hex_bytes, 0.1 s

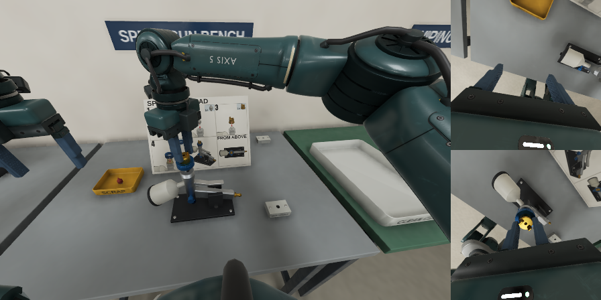R -103 227 294, 0 100 0, 47 0 89, 28. L -345 200 220, 0 100 0, 97 0 24, 91. Base. Camera 457, 0 60 80, 100 0 0

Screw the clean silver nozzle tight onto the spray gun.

7FE80281E800800800FFC8008008008008008002D4800800800
